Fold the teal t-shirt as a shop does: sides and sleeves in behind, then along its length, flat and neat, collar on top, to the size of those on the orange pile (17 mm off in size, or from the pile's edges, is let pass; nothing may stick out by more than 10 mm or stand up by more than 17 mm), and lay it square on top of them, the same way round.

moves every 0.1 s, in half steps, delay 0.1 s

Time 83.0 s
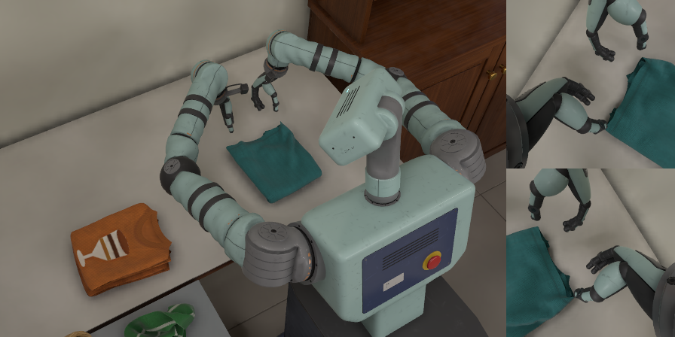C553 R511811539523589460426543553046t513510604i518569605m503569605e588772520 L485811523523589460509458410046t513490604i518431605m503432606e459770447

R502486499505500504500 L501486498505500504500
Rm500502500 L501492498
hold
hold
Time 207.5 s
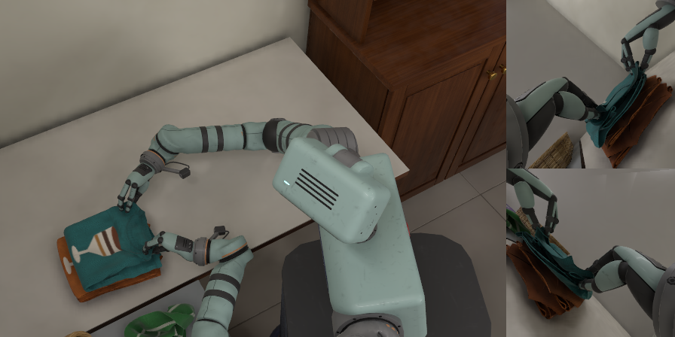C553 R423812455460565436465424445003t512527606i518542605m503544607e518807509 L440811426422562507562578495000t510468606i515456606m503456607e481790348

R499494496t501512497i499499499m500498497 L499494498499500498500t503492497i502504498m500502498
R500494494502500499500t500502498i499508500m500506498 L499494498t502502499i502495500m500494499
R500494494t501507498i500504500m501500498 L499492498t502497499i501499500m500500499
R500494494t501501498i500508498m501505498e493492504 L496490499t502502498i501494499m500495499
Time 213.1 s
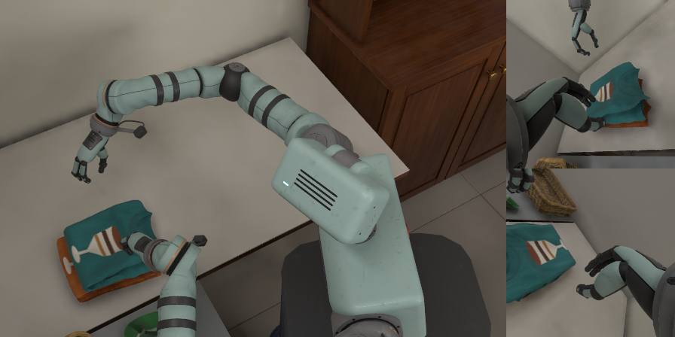C553 R407787463493599492430489429027t513520604i518559605m504559605e490761513 L439796413477596517577528443036t513485604i518436605m503436605e476771318

L505538506515502519500t500504500i500496500m500496500
L505538506513502519500t500502500i500497500m500498500e522554490
L505536506513502519500t500504500i500495500m500495500e521550492
L503534505514502517500t500502500i500498500m500498500
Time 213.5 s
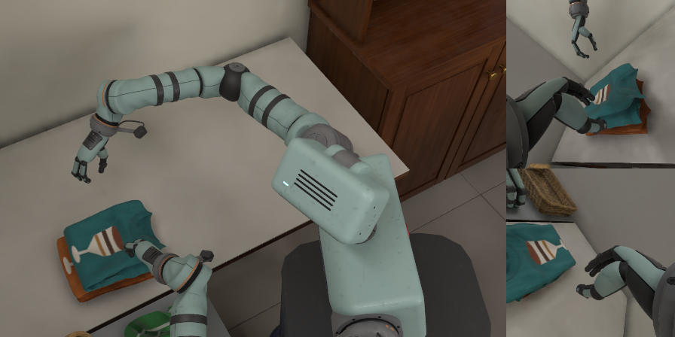C553 R407787463493599492430489429027t513520604i518559605m504559605e490761513 L439804414466590526572543446042t512488604i518433605m503433605e481783316

L501530502511502514500t500504500i500496500m500496500
L503524503509502513500i500498500m500498500
L503516503507502511500t500503500i500497500m500497500
L502508501
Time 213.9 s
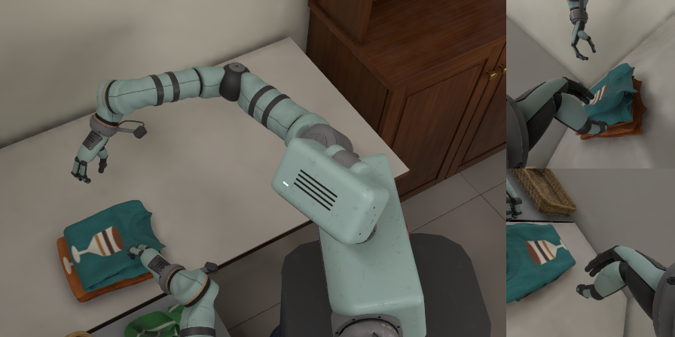C553 R407787462493599492430489429027t513520604i518559605m504559605e490761513 L439810416457584534566555449050t512492604i518429605m503429605e485792315

L502502499501500502500
hold
hold
hold
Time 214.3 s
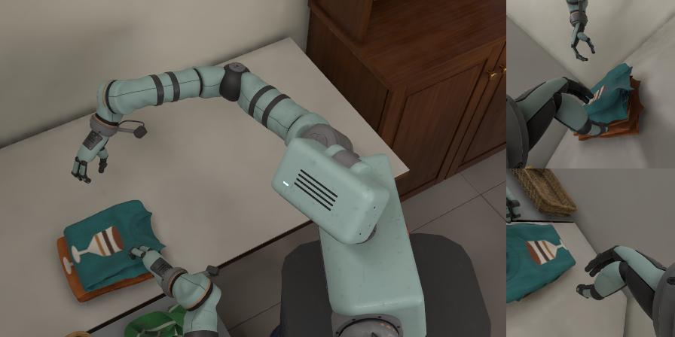C553 R407787463493599492430489429027t513520604i518559605m504559605e490761513 L439811416456583534565556449052t512493604i518428605m503428605e486793315

hold
R501496496500504500500 L499496502502500501500i500501500
R500496494500506500500 L496496505t500499500
R499496489500508500500t500504500i500498500m500499500 L495496511501500502500m500501500
R498496487500514500500t500501500i500499500 L493496515503500505500t500498500i500502500m500502500
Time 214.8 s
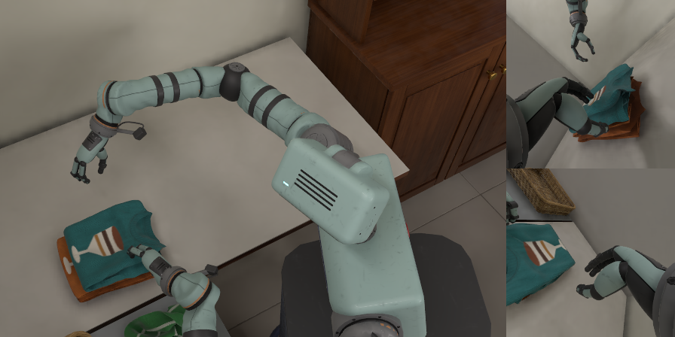C553 R407787461492599493427490432026t513520604i518559605m504559605e490761513 L438811418455582535565557449052t512492604i518429605m503428605e485793317

R495498482500518500500t500503500i500498500 L492496514503500505500t501495500i500503500
R492496479500522500500t500499500i500501500 L492496514503500503500t500498500i500502500m500502500
R490496476500526500500i500500501 L493498510503500503500t500497500i500503500
R489496474500528500500t500499500i501500500 L496500507503500503500t500501500i500501500m500502500
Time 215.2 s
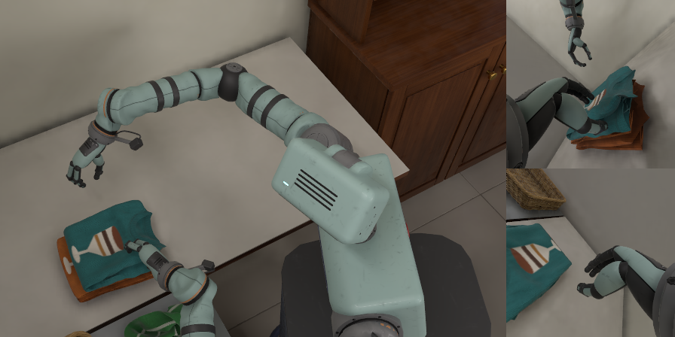C553 R404787457492599494415490448024t513521604i518558606m504558605e488760511 L436811421453580537563560451045t513489604i518432605m503430605e485795320

R490496472500530500500t500504499i500497499m500499499 L499504504503500503500m500501500
R488498471501530498500t500501500i500499499m500499500 L499506502t500501500
R488498469501532498500t500502500i500497500 L499504504501500502500
R486498469502534499500t500499501i500500501 L499502504
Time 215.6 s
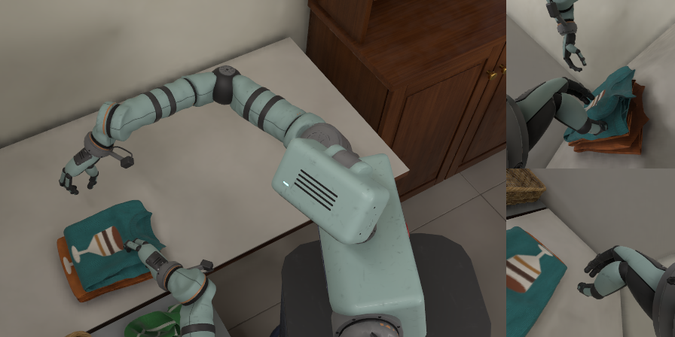C553 R401787451492600497405492470021t513523604i518555605m504557605e484758507 L435813422452579538562562452046t512490604i518432605m503431605e486797321

R486498469502534501500t500501500i500499500 L498498506501500502500
R486498469500534500500t500506499i500497499m500497500 L496498507
R486498469500534500500t500501500i500499500m499500500 L494498507501500502500
R488496471500532500500t500504499i500497499m500499499 L494498507
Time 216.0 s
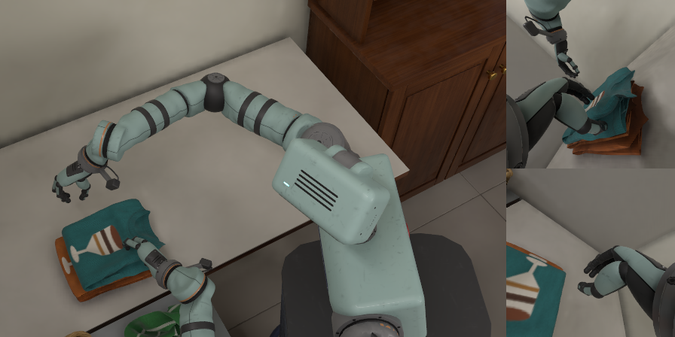C553 R398788445492600499401492492016t513526604i518554605m503556605e477758499 L434813424451578539561563452046t513490604i518432605m503431605e486797323

R490496472500530500500t500498501i500501501m500499500 L495498509501500502500
R489498474500530500500m500501500 L497498510
R490498476500526500500t500501500i500499500m500499500 L496498507502500501500e496496507
R492498479502522501500t500499500i500501500m500499500 L496496505502500501500e496496505
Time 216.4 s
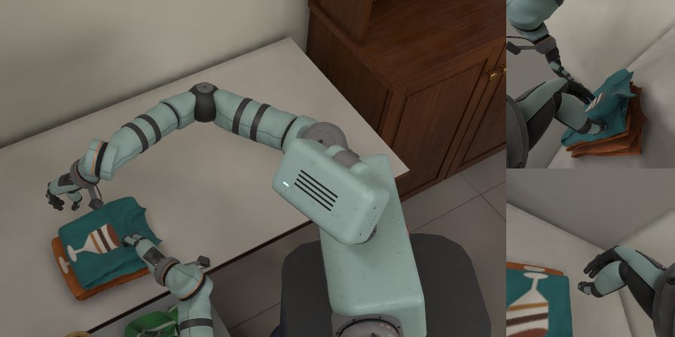C553 R395788439493600500401493514018t513525604i518554605m503556605e472757490 L432813426450577539561563452045t512489604i518432605m503431605e485797325

R493496483500520500500i500501500 L499496504501500502500e499500504
R496498486500516500500i500501500 Le501500504
R499496489500510500500 L502498501t501501500
R500496494500506500500
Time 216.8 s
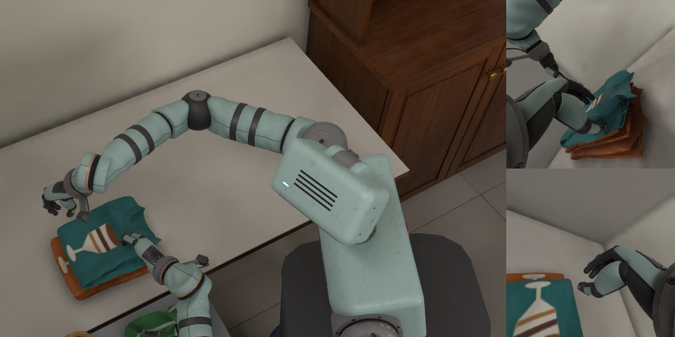C553 R393788437493600502404493526018t513524604i518554605m503555605e470756485 L432812426449577540560564453046t513490604i518432605m503431605e485797325

R501498496
hold
Lt501502501
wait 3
R504498501500498500500 L500496500
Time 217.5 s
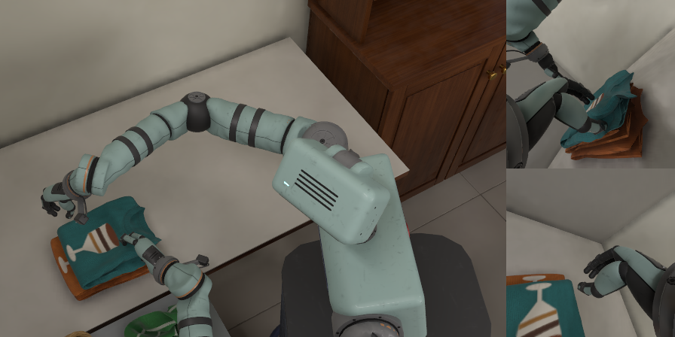C553 R393788436493600502404493527018t513524604i518554605m503555605e469756484 L432812426449577540560564453045t512489605i518432605m503431605e485797325

R509498505500496500500t500499500i500501500m500501500 L500492500t501503500i500499500
R514498510499492502500 L502490501501500498500
R516498515498486506500t500498500i500502500m500502500 L502486499t500503499i500499500m500499500
R523500520498480506500 L503486497498500499500t500501499i500499500
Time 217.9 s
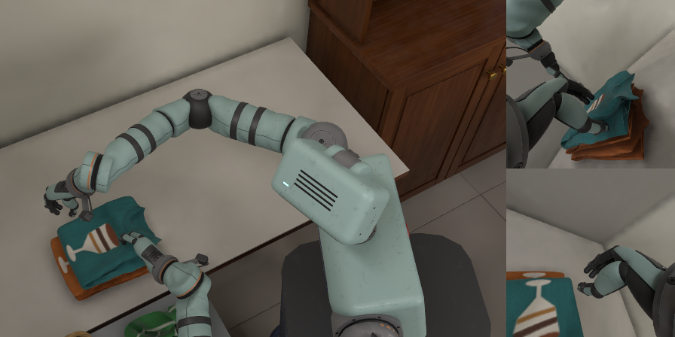C553 R395788438491600501403491521020t513523604i518555605m503556605e472757489 L432811426450577540561564453048t513492605i518431605m503431605e485796325

R526502525498478506500t500498500i500502500m500502500 L506488495496498499500i500499500
R529504530498476508500 L509490492497498497500t500499500
R531504530498472508500t500497500i500503500m500503500e539504558 L510492486497498495500i500499500m500499500
R534504533498470508500 L515492484497498495500
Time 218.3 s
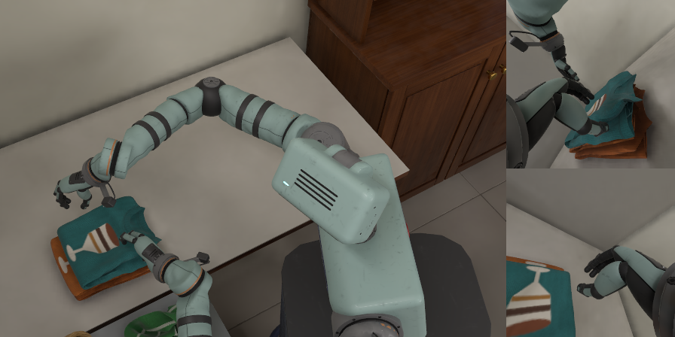C553 R401790445486599497401486502024t512521604i518558605m503558605e479758502 L433809425452579537563561452049t513492604i518430605m503430605e484794324

R536504534497468510500t500497500i500503500m500503500 L518492482497498497500t499501500i500499500m500499500
R537504536497466510500 L518492482497498495500
R538506539497466510500t500497500i500503500m500503500 L517492486495498494500i500499500m500499500
R538506539497466510500 L513492491495496494500
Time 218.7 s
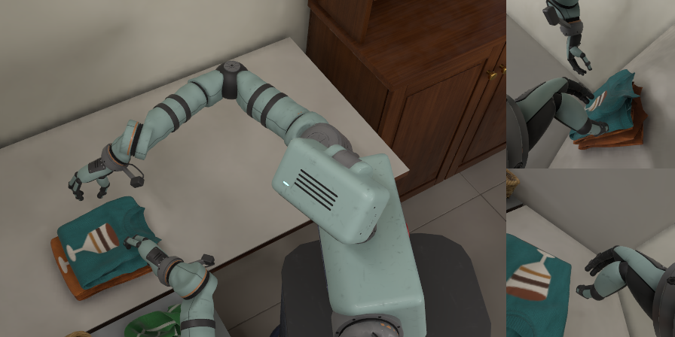C553 R409792454479597490406477475032t512517604i518562605m503562605e492758515 L437808421454582534566557451051t513492604i518429605m503429605e484794321

R537506536497466510500t500497500i500503500m500502500 L512492495497496495500
R537506536497466510500m500502500 L513492500495496494500e492490506
R535506536498466508500t500497500i500502500m500502500 L514490502495496494500i500499500
R534504533498468508500i500502500m500502500 L515490505495494494500
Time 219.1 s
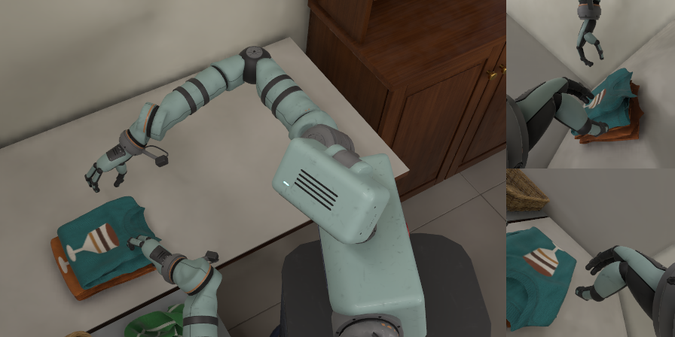C553 R416793461476596483416471454036t512515604i518564605m503564605e505754523 L439807421457585530570553452051t512493604i518429605m503429605e483793323

R531504530498472508500t501497500i500502500m500503500 L515490505496492493500
R529504528498474508500i500502500 L515490505496494493500
R526504525498476508500t500498500i500502500m500502500 L517490505495494494500t500501500m500499500
R521502521498480506500 L515490505495494494500
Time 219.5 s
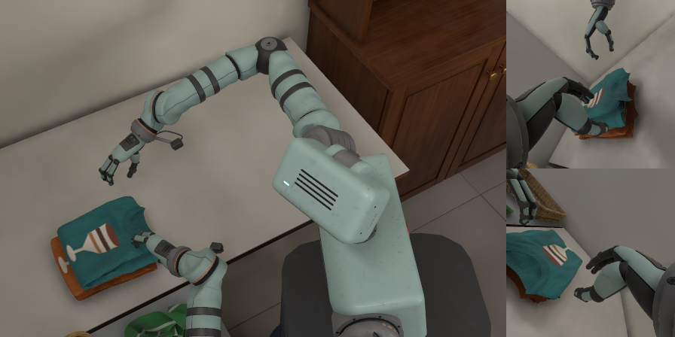C553 R422795468474593475430464439042t513512604i518566605m503567605e513752527 L443806423460588525575547454052t512493604i518428605m503428605e482793327

R518500516499484504500t500499500 L513492504497494495500
R514498510499488504500t500499500 L510494503497496495500
R509498505499492502500
R506498502 L504496499
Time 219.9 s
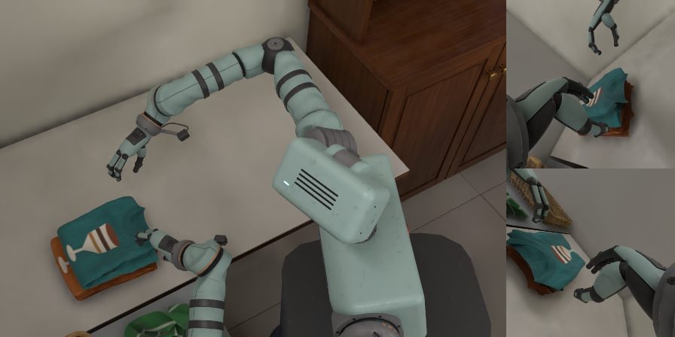C553 R424795470474593473435462434043t513511604i518567605m503567605e516754528 L444805423462590522578544455053t512493604i518428605m503428605e482793330

hold
hold
hold
Le489478497
Le476448491
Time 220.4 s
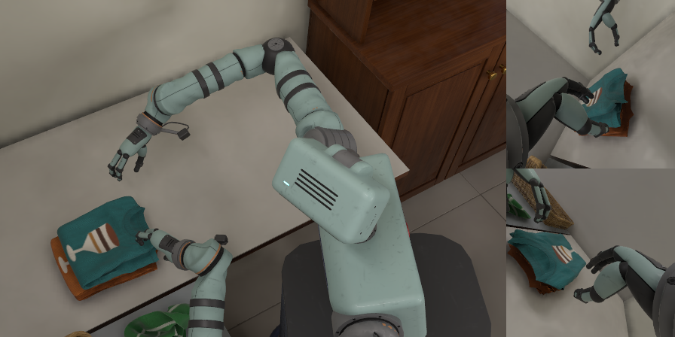C553 R425795470474593473435462434043t513511604i518567605m503567605e516754528 L445805423462590522578544455053t512493604i518428605m503428605e481792330

Le469430491
Le471422493
Le478432497
hold
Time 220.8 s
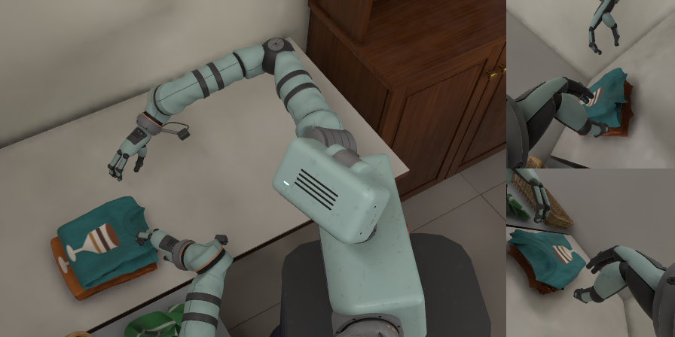C553 R424795470474593473435462434043t513511604i518567605m503567605e516754528 L445805423462590522578544455053t512493604i518428605m503428605e475777328

hold
L501496498
hold
hold
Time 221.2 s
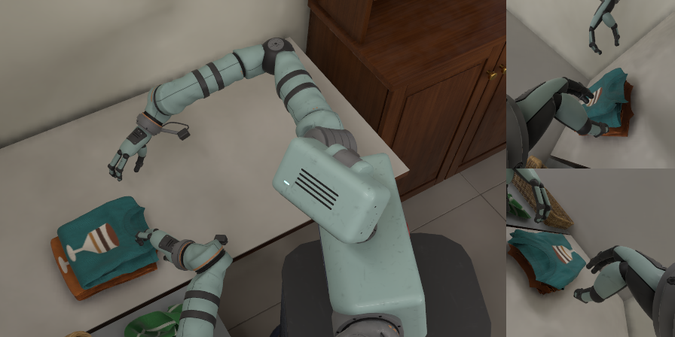C553 R424795470474593473435463434043t513511604i518567605m503567605e516754528 L444805423462590522578544455053t512493604i518428605m503428605e475776328

Le495484503
Le488458505
Le486444506
Le489446507
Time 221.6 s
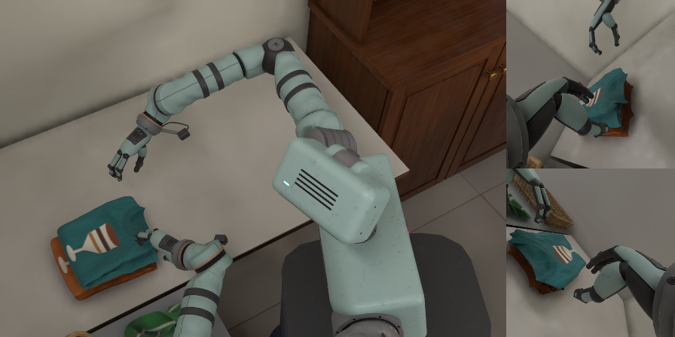C553 R425795470474593473435463434043t513511604i518567605m503567605e516754528 L444805423462590522578544455053t512493604i518428605m503428605e473768328

hold
hold
hold
hold
R502498499499498502500 L506496500501496502500
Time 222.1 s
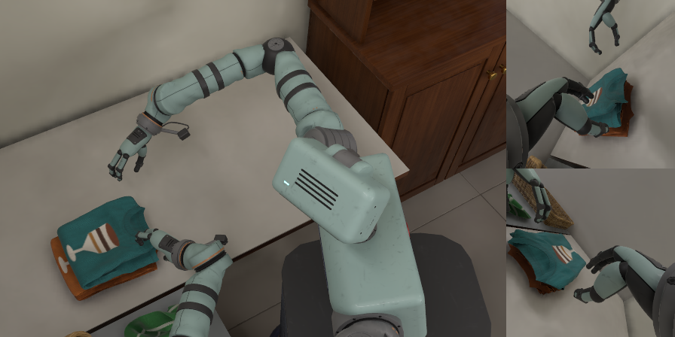C553 R425795470474593473435463434043t513511604i518567605m503567605e516754528 L444805423462590522578544455053t512493604i518428605m503428605e473765329

R504502499499498504500t500499500i500501500m500501500 L511498503503492505500
R507506498497496503500 L519500508503490505500
R507510498493494504500i500502500m500501500 L524502511504486507500t500499500e501524532
R507516498489492507500t500499500m500501500 L525502514505482512500
